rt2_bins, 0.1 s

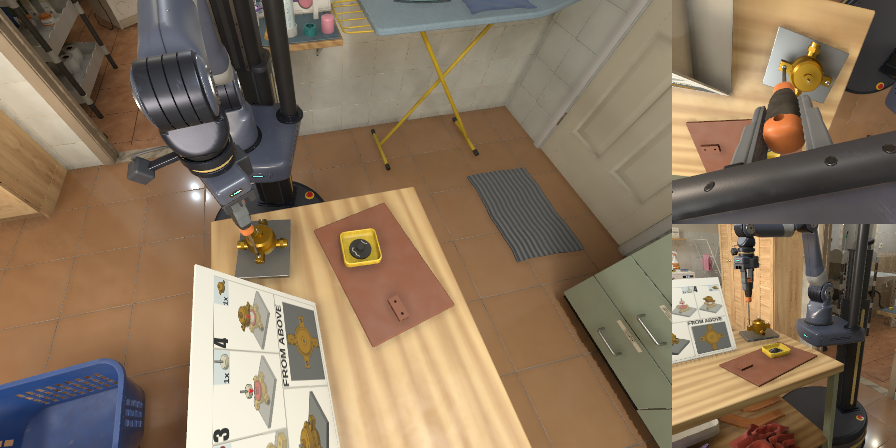R 493 178 1086, -1 1 -100, -73 -68 0, 31. Base. Camera 774 362 1507, -53 -3 -84, -7 100 0

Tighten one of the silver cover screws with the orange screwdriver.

0 128 127 127 128 128 91 205 128 128 128
